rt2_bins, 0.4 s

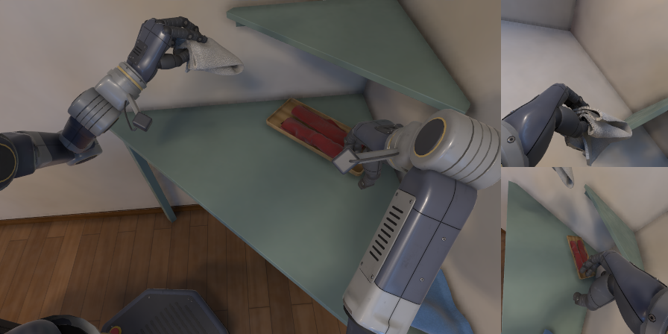R 575 -222 323, 3 4 -100, 58 81 5, 42, tips 15 18 124, 24 75 126, 7 76 125, -10 40 66, -22 39 59. L 519 147 440, 95 0 -31, -31 0 -95, 6, tips 12 -29 125, 23 -51 126, 3 -51 126, -10 -43 56, -22 -41 51. Base. Camera 233 -344 776, 37 46 -81, 74 -67 -5

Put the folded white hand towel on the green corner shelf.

0 128 127 128 128 128 128 142 128 128 128 128 128 128 128 128 128 128 128 128 128 128 128 128 127 128 128 128 128 254 128 128 128 128 128 128 128 128 128 128 128 128 128 128 128 162 56 144
